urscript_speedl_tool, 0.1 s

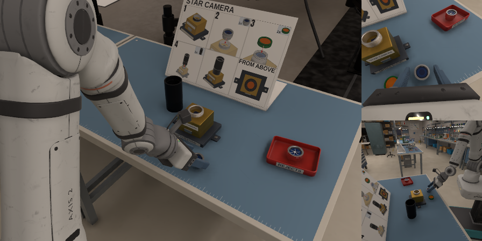R 20 606 568, 58 72 38, 55 0 -84, 62. Camera 1499, -2 64 76, 100 4 0

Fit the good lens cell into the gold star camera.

speedl(in_tool([0.000, 0.000, 0.000, 0.00, 0.00, 0.00]), a=5)
rq_move(112)
